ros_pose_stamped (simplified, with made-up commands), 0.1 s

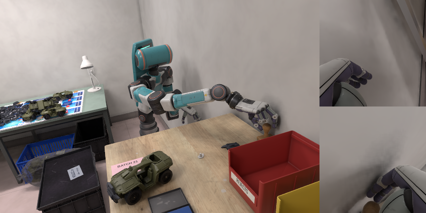R 875 -424 945, 49 -11 -86, 84 -19 51, 40, tips 15 19 122, 23 73 123, 6 75 123, -8 30 73, -18 31 66. L 381 -18 659, 0 0 -100, -100 0 0, 93, tips 15 10 122, 21 -103 119, 4 -105 123, -13 -106 119, -28 -102 98. Camera 906 -1239 1403, -48 77 -41, 87 48 -12
right_pose: {position: {x: 0.8754, y: -0.4236, z: 0.9445}, orientation: {x: 0.755, y: 0.601, z: 0.165, w: 0.204}}
right_gripper: {position: 0.0401}
right_thumb: {thumb_x: 0.0152, thumb_y: 0.0190, thumb_z: 0.1221}
right_index: {index_x: 0.0235, index_y: 0.0732, index_z: 0.1231}
right_middle: {middle_x: 0.0064, middle_y: 0.0749, middle_z: 0.1230}
right_ring: {ring_x: -0.0084, ring_y: 0.0303, ring_z: 0.0733}
right_little: {little_x: -0.0180, little_y: 0.0314, little_z: 0.0660}
left_pose: {position: {x: 0.3811, y: -0.0183, z: 0.6592}, orientation: {x: 0.707, y: -0.708, z: 0.000, w: 0.000}}
left_gripper: {position: 0.0931}
left_thumb: {thumb_x: 0.0150, thumb_y: 0.0097, thumb_z: 0.1220}
left_index: {index_x: 0.0212, index_y: -0.1035, index_z: 0.1190}
left_middle: {middle_x: 0.0040, middle_y: -0.1050, middle_z: 0.1229}
left_ring: {ring_x: -0.0125, ring_y: -0.1056, ring_z: 0.1194}
left_little: {little_x: -0.0284, little_y: -0.1015, little_z: 0.0984}

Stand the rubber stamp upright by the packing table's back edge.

right_pose: {position: {x: 0.8711, y: -0.4262, z: 0.9448}, orientation: {x: 0.755, y: 0.601, z: 0.164, w: 0.204}}
right_gripper: {position: 0.0403}
right_thumb: {thumb_x: 0.0152, thumb_y: 0.0194, thumb_z: 0.1222}
right_index: {index_x: 0.0241, index_y: 0.0759, index_z: 0.1231}
right_middle: {middle_x: 0.0063, middle_y: 0.0749, middle_z: 0.1229}
right_ring: {ring_x: -0.0084, ring_y: 0.0313, ring_z: 0.0762}
right_little: {little_x: -0.0176, little_y: 0.0318, little_z: 0.0677}
left_pose: {position: {x: 0.3778, y: -0.0193, z: 0.6592}, orientation: {x: 0.706, y: -0.708, z: 0.000, w: 0.000}}
